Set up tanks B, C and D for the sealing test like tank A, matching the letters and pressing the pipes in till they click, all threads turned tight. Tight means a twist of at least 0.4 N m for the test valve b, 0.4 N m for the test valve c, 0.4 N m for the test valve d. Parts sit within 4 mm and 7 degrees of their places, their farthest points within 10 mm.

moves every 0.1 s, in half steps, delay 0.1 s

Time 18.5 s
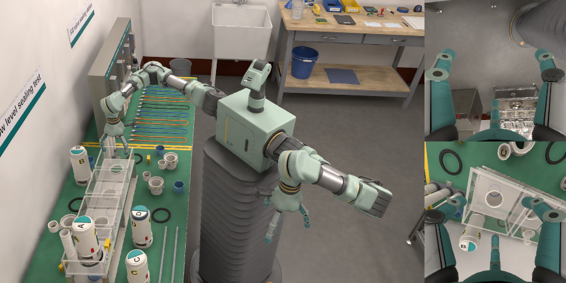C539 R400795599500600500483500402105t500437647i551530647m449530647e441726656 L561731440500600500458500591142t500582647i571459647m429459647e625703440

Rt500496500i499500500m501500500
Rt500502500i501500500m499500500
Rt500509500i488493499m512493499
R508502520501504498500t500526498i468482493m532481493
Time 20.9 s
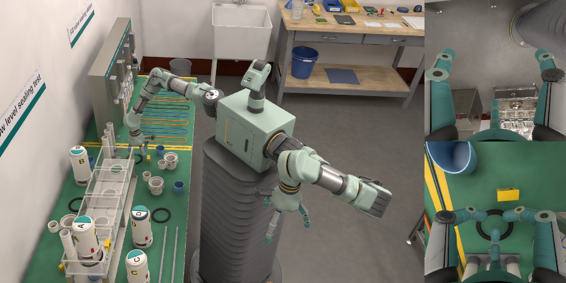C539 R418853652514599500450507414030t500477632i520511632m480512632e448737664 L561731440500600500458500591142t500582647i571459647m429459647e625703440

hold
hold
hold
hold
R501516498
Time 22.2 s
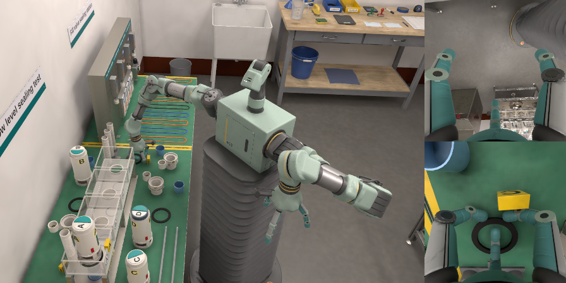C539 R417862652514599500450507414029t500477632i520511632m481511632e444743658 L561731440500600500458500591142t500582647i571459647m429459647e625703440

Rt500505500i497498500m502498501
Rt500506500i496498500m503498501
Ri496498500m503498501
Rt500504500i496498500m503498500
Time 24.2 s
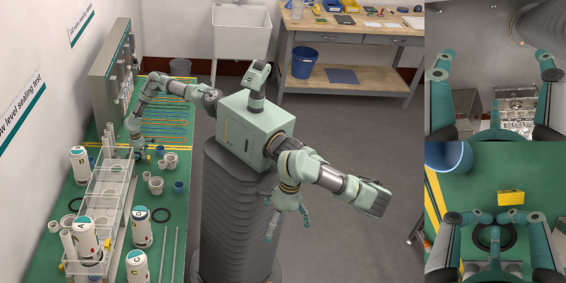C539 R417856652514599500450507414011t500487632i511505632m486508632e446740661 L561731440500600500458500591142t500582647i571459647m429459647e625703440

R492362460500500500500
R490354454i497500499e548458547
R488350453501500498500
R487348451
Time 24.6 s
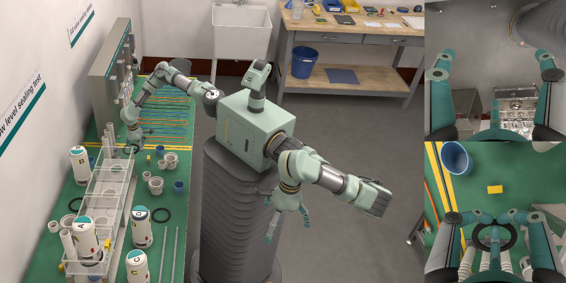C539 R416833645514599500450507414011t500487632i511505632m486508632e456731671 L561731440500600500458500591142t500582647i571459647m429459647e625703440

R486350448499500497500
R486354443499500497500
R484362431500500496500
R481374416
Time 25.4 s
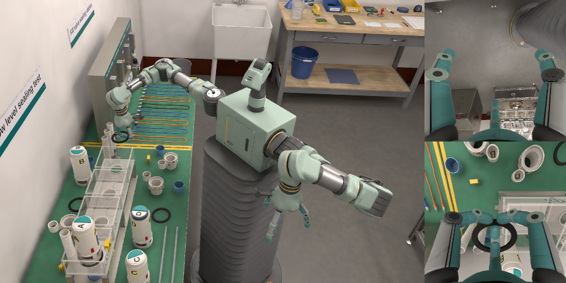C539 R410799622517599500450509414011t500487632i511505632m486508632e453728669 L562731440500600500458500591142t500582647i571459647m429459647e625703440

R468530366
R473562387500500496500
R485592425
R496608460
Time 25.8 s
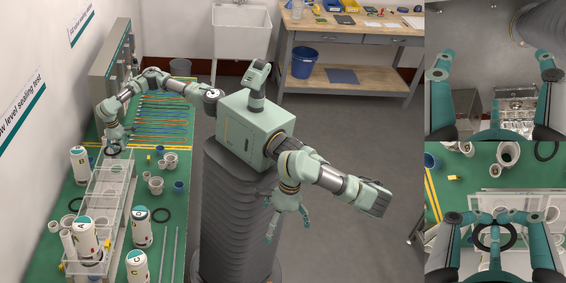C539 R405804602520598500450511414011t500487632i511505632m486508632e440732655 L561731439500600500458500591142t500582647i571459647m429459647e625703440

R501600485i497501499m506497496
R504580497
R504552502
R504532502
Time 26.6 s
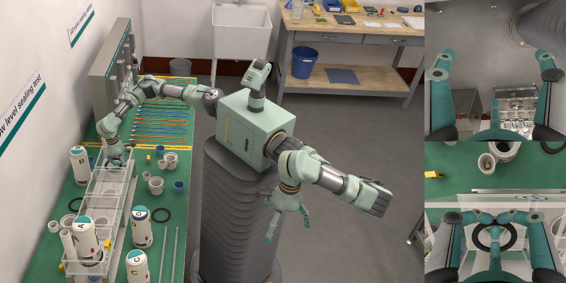C539 R404822598521598500450511414011t500487632i511505632m486508632e436740648 L561731440500600500458500591142t500582647i571459647m429459647e625703440

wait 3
R506508501
R509520500
R512530502
R513532500
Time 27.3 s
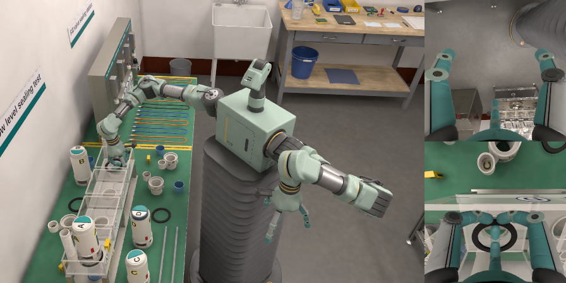C539 R405824598521598500450511414011t500487632i511505632m486508632e436740648 L561731440500600500458500591142t500582647i571459647m429459647e625703440

R512528502499500502500
R511524501
R511520501
R508518502
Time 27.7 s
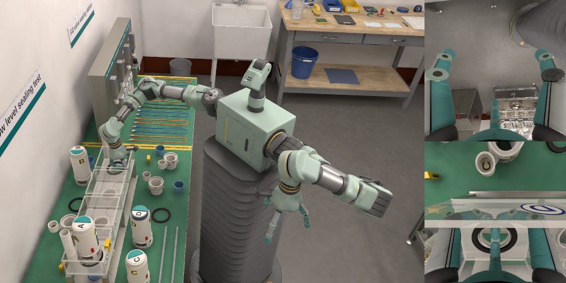C539 R406829598520598500450510414011t500487632i511505632m486508632e436742647 L561731440500600500458500591142t500582647i571459647m429459647e625703440

hold
R506508501t500501499i498501499m504497497
Ri499501500m502499500
Rt500499500i501501500m499500501
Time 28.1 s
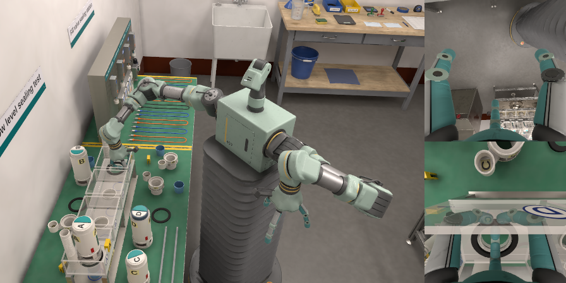C539 R406830598520598500450510414012t500487632i511505632m486508631e436742647 L562731440500600500458500591142t500582647i571459647m429459647e625703440

Rt500498500i502501500m498501501
Rt500496500i503502500m497502501
R508504502500500500500t500495500i504503500m495503501
Ri504502500m494504502
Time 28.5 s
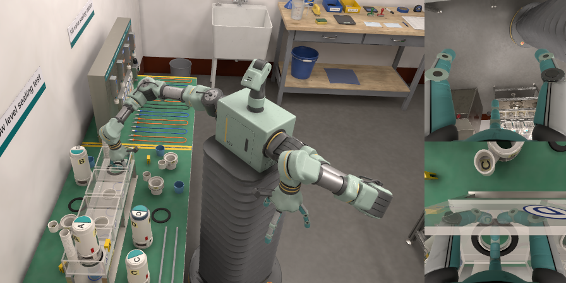C539 R406831598520598500450510414014t500485632i512507632m486508629e436742647 L561731440500600500458500591142t500582647i571459647m429459647e625703440

Rt500496500i504502500m494504503
Ri504501500m494504504
Rt500497501m494504505
R509498500t500497501i503500501m500500502
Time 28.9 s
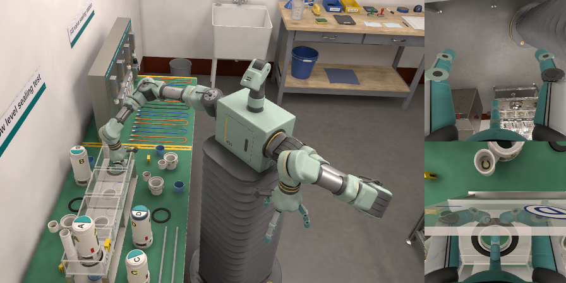C539 R406831598521598500450510414024t500482632i515509632m480512633e436743647 L561731440500600500458500591142t500582647i571459647m429459647e625703440

R504488500m504498500
R500472500m504497499
R496444500
R491414500i502499500
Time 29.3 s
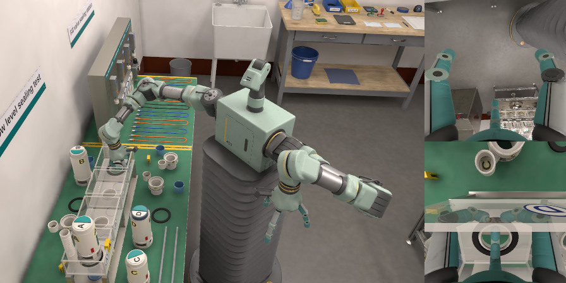C539 R406829598521598500450511414024t500480632i516509632m483510633e436742647 L561731440500600500458500591142t500582647i571459647m429459647e625703440

R489390499m501500499
R488378501t500501500i501501500
R493390501i500501500
R495410502m499500501
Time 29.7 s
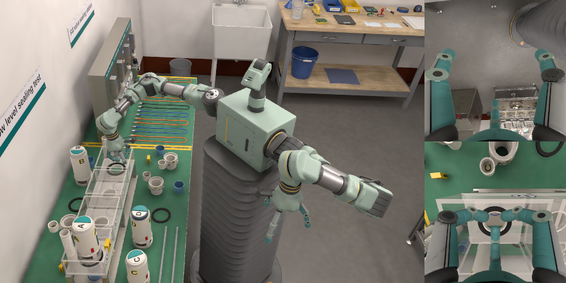C539 R404812598520598499450510414024t500480632i518509633m484510632e437736650 L562731440500600500458500591142t500582647i571459647m429459647e625703440

R499440502m499500501
R500462500
R502478501
hold
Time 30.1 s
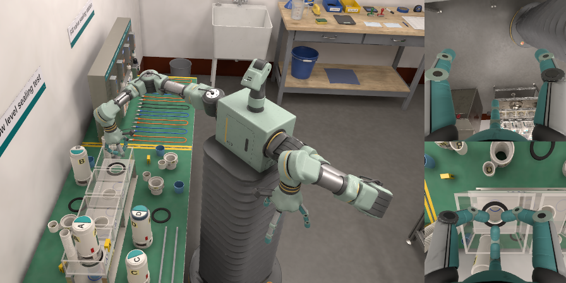C539 R404804598520598500450510414024t500480632i518509633m483510633e437734651 L561731440500600500458500591142t500582647i571459647m429459647e625703440

hold
hold
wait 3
R523492487500492500500t500497500i502502500m497502500
R547486470499482502500
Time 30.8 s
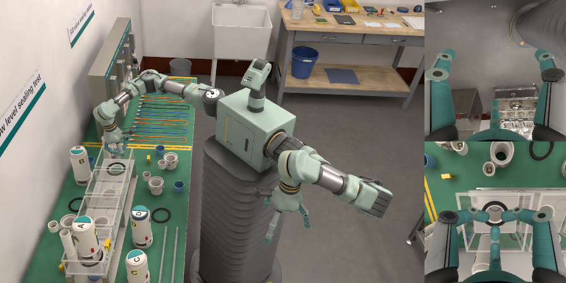C539 R404804598520598500450510414024t500480632i518509633m483510633e437734651 L561731440500600500458500591142t500582647i571459647m429459647e625703440

R579480448501470503500
R601482435500462504500
R612502427500458504500
R615528426498456504500
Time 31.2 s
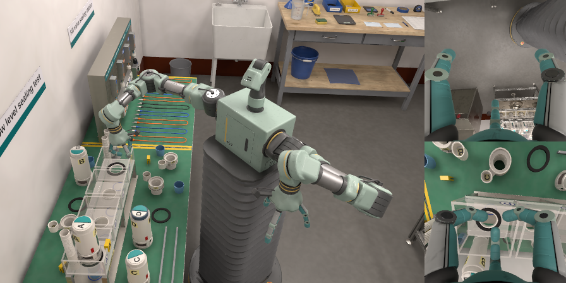C539 R412802592519598502461510408030t500477632i520511633m480512633e437734651 L561731440500600500458500591142t500582647i571459647m429459647e625703440

R608560430499458502500e474526455
R601582435499462502500
R595596439499464502500
R590602443497466501500
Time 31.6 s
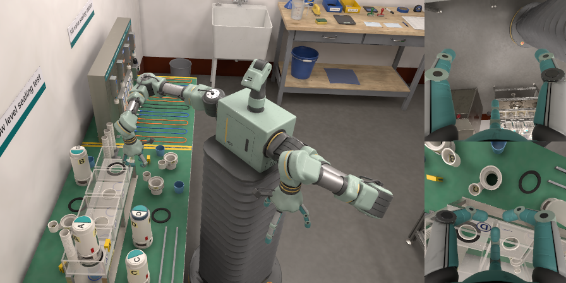C539 R431810580516599507484509402030t500477632i520511633m480512633e433739643 L562731439500600500458500591142t500582647i571459647m429459647e625703440

R587606446496466503500
R586610448496468503500
R583612448496470503500
R583612448497470501500
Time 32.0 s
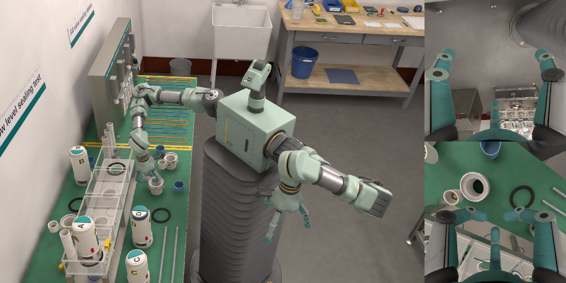C539 R442825573514599508500508400030t500477632i520511633m480512633e431746635 L561731439500600500458500591142t500582647i571459647m429459647e625703440

R580612449497470501500
R578610450498470504500
R567594458498474504500
R555574468498480504500
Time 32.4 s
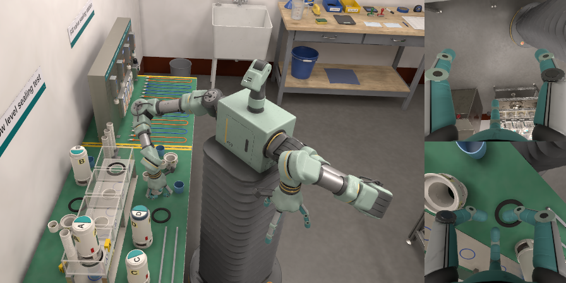C539 R454843565512599510516508402030t500477632i520511633m480512633e431760623 L562731439500600500458500591142t500582647i571459647m429459647e625703440

R537548481497488501500
R523530490497492501500
R512514495
hold
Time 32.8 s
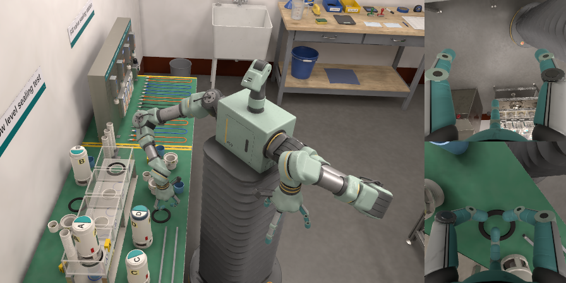C539 R461852560510599510524507403030t500477632i520511633m480512633e433769616 L562731439500600500458500591142t500582647i571459647m429459647e625703440

hold
hold
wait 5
R498500504
hold
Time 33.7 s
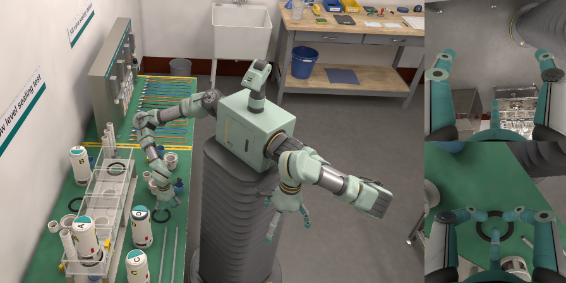C539 R462853560509599509525507404030t500477632i520511633m480512633e433769616 L562731439500600500458500591142t500582647i571459647m429459647e625703440

hold
hold
hold
R501516503
R501534503501500498500
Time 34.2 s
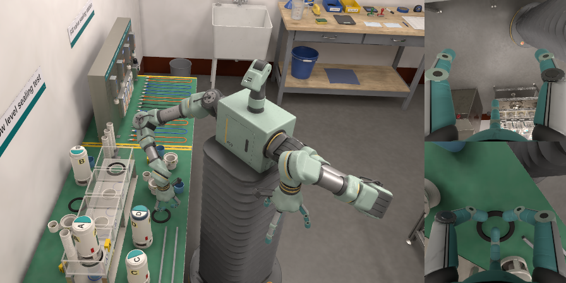C539 R462854560509599509525507403030t500477632i520511633m480512633e433769616 L562731439500600500458500591142t500582647i571459647m429459647e625703440

R501544503
R499544502
R499532502
R499522502
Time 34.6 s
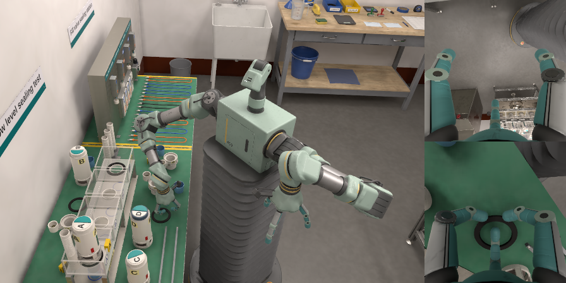C539 R462860560510599510525507404030t500477632i520511633m480512633e434772615 L562731439500600500458500591142t500582647i571459647m429459647e625703440

hold
R502504501
hold
Rt500505500i496498500m503498501
Rt500506500
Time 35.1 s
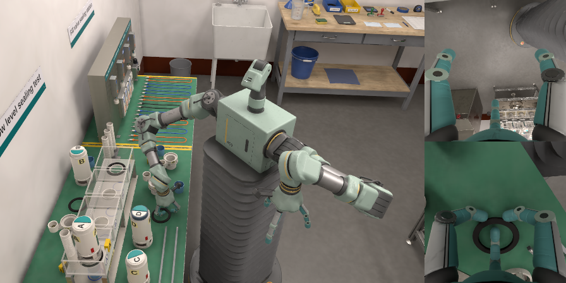C539 R461862560510599510525507404029t500477632i520511633m480511632e435774615 L562731439500600500458500591142t500582647i571459647m429459647e625703440

Ri496498500m504498501
Rt500504500i496497500m504498501
Rt500503500i496497500m504498501
Rt500503500i495497500m504498500
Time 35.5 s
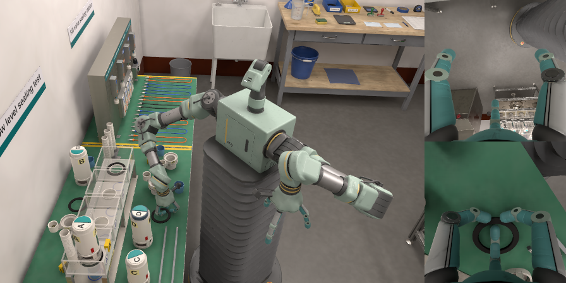C539 R461862560510599510525507404018t500484633i515508633m485509632e435774615 L562731439500600500458500591142t500582647i571459647m429459647e625703440

Rt500504500i495498500m504498500
Rt500504500i498499500m502499500
Rt500500499i498499498m502499499
Rt500502497i495498496m505498497
Rm505497497
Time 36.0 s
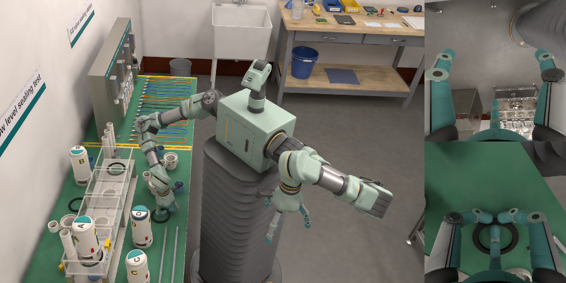C539 R461862560510599510525507404012t500486633i512506633m486508633e435774615 L562731439500600500458500591142t500582647i571459647m429459647e625703440

hold
hold
R503492504
R501482503
R501464503
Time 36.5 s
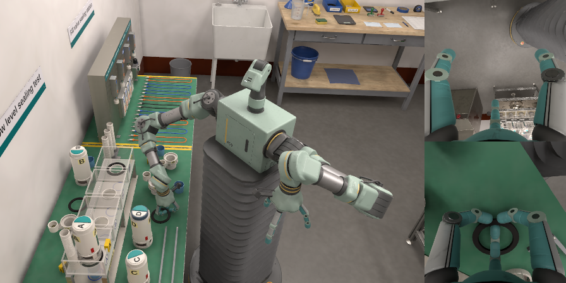C539 R462862560510599510525507404012t500486632i512505632m487507632e435774615 L562731439500600500458500591142t500582647i571459647m429459647e625703440

R497442501i495500497
R489412494500504500500i496501498
R480386487500508500500
R471368478500512500500i497502499m505496496
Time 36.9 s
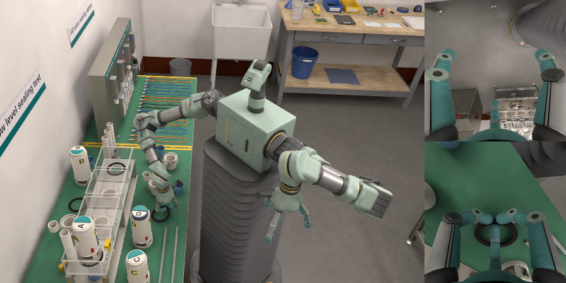C539 R461855560510599510525507403011t500487631i511505631m486508633e433770615 L562731439500600500458500591142t500582647i571459647m429459647e625703440

R465360475501514498500
R462356474501514498500t500501500
R461356471501514498500i497502500
R457356469503516499500
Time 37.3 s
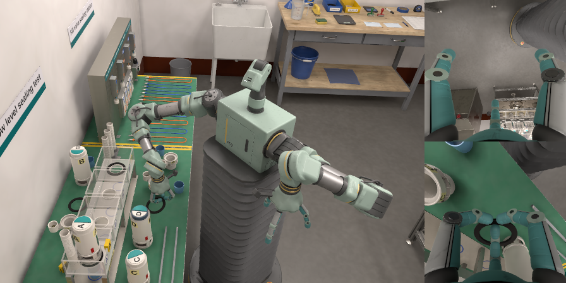C539 R455832556511599509518507402011t500487632i511505631m486508633e427754615 L562731439500600500458500591142t500582647i571459647m429459647e625703440

R455358465503518499500
R446366461503522499500
R434376453501526498500t500500499i499503500m504497497
R420396441502530496500
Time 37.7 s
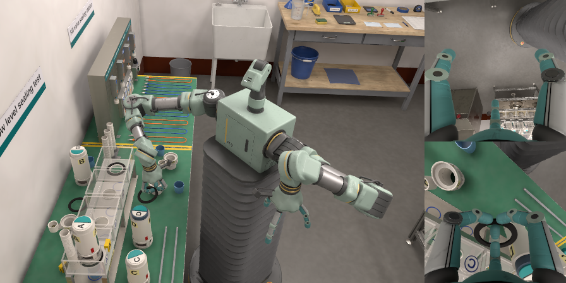C539 R449813551512599509509508401011t500487632i510505632m486508633e424743612 L562731439500600500458500591142t500582647i571459647m429459647e625703440

R405416431502536496500m504497496
R395442421502540496500t500500501m505496496
R387464414502544496500
R383484412499544497500
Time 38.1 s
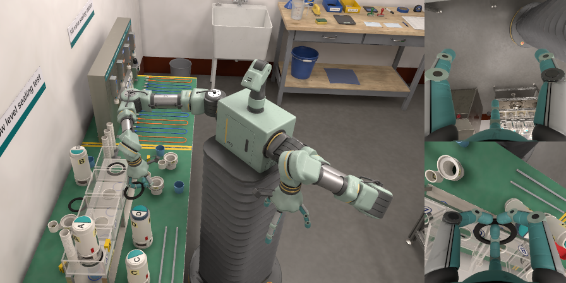C539 R436799540516598508492509401012t500486631i511505632m486508633e422733606 L562731439500600500458500591142t500582647i571459647m429459647e625703440

R380496413499546497500t500501500i498502500
R382506414499546497500t500501499m506496495
R386516416499544497500i497502500
R399542425501540498500
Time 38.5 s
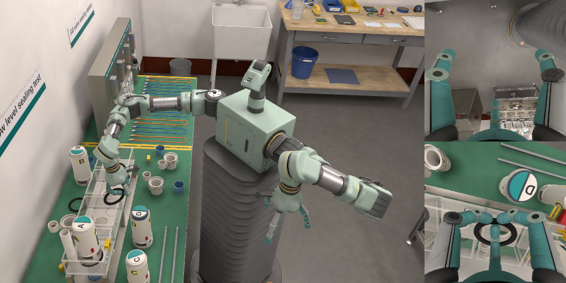C539 R418798526520598504469510406012t500486632i511505632m486508633e422732593 L562731439500600500458500591142t500582647i571459647m429459647e625703440

R419570440500532500500
R449598464
R474610484499512502500
R492602498
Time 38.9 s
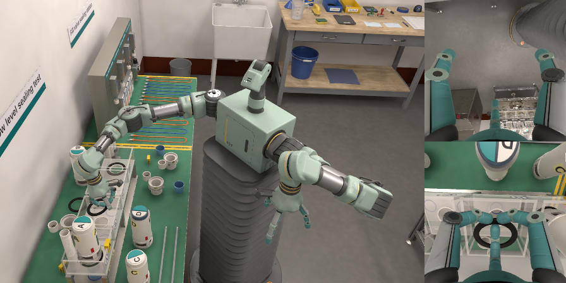C539 R404806515522598501452511413012t500486632i511505632m486508632e425738576 L562731439500600500458500591142t500582647i571459647m429459647e625703440

R501580503
R503552504i498502499m505496496
R503532504m504497497
hold
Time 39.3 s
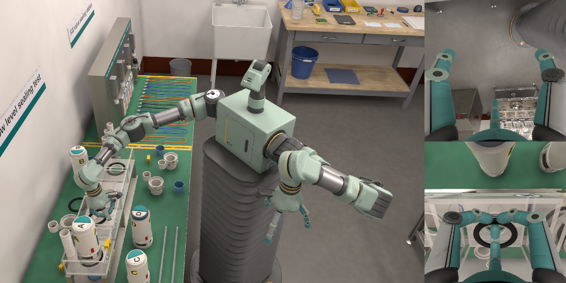C539 R403820514521598500450511414012t500486632i511505632m486508632e428747573 L562731439500600500458500591142t500582647i571459647m429459647e625703440

Ri498502500
hold
hold
hold
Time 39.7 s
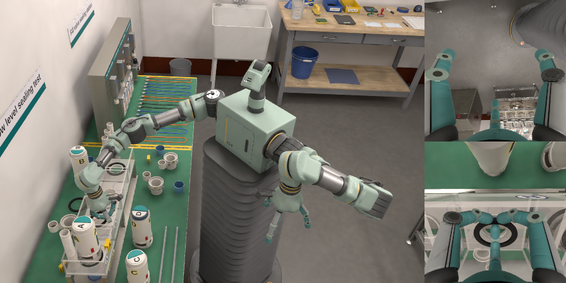C539 R403822514521598500450511414012t500486632i511505632m486508632e428748572 L562731439500600500458500591142t500582647i571459647m429459647e625703440

hold
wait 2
R505510503
R509522505
R512530504
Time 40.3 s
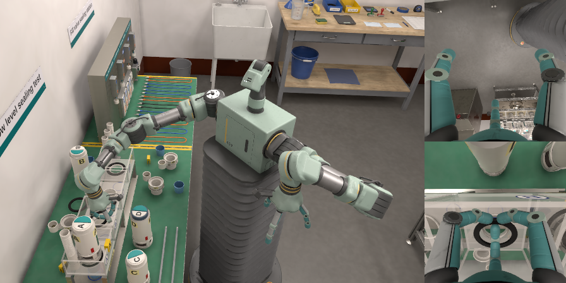C539 R403823514521598500450511414012t500486632i511505632m486508632e428748572 L562731439500600500458500591142t500582647i571459647m429459647e625703440

R513532505
R512528504
R512524504
R508520502
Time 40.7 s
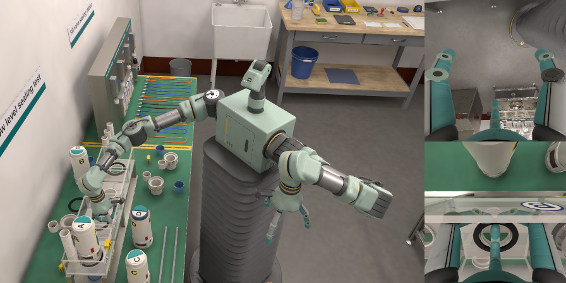C539 R405828514521598500450511414012t500486632i512506633m487508632e429751572 L562731439500600500458500591142t500582647i571459647m429459647e625703440

R507518504
Ri497502498
Ri497501499m503497499
Rt500501500i499500500m501499500
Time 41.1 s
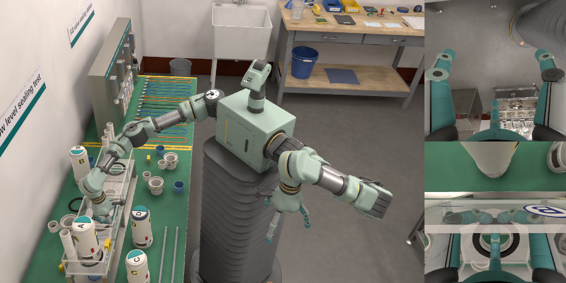C539 R405830514521598500450511414012t500486632i512506633m487508631e430753572 L562731439500600500458500591142t500582647i571459647m429459647e625703440

Rt500499500i501501500m499500501
Rt500498500i502501500m498501501
Rt500496500i503502500m496502501
Rt500495500i504503500m495503502
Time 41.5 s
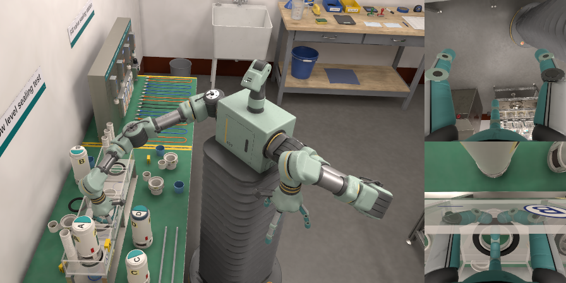C539 R405830514521598500450511414013t500485632i513506633m487507630e430753572 L562731439500600500458500591142t500582647i571459647m429459647e625703440

Ri504502500m494503503
Rt500496500i504502500m494504503
R507502504499500502500m493504504
Rt500497500
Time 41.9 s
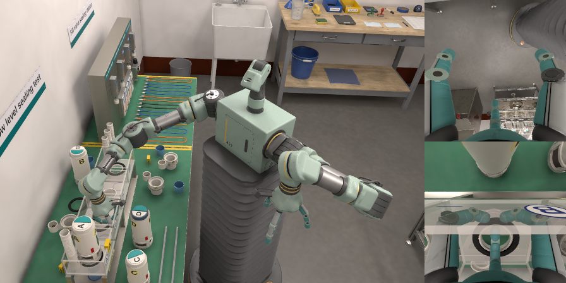C539 R405831514521598500450511414020t500481632i516509633m485509629e430753572 L561731439500600500458500591142t500582647i571459647m429459647e625703440

R505500503i503500500m493504505
R503490504m494504505
R499474502i502499501m502499501
R495444502t500499501m505497499
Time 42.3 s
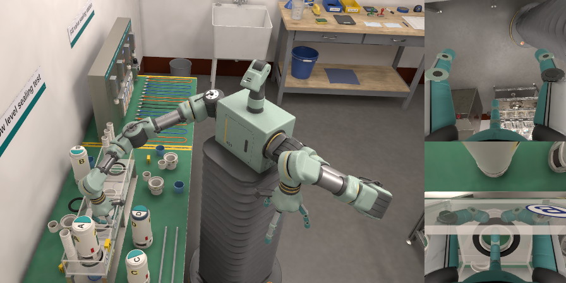C539 R405830515521598500450511414027t500479632i518509633m479513634e429753572 L561731439500600500458500591142t500582647i571459647m429459647e625703440

R490414502i500500499m502499499
R487390503t500503499i495499497m503498497
R487378503t500501500i499501499m500499499
R492390503m500499500
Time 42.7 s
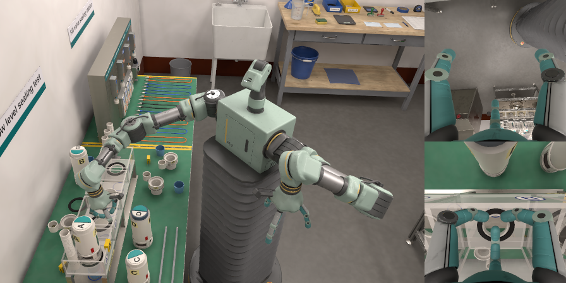C539 R403819514520598500450510414023t500480632i516509632m483510632e428748574 L562731439500600500458500591142t500582647i571459647m429459647e625703440

R494410503m500500501
R497438505
R500460504
hold
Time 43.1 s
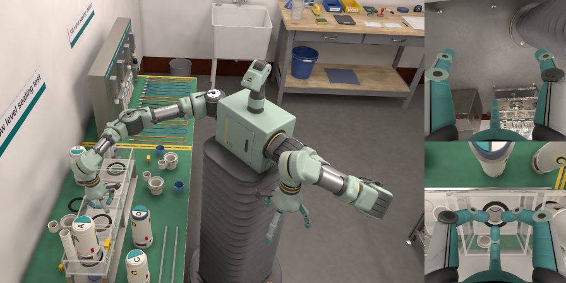C539 R402805514520598500450510414024t500480632i517510632m483510632e426739576 L562731439500600500458500591142t500582647i571459647m429459647e625703440

hold
hold
hold
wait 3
R513488527t500492500i507505500m493504500
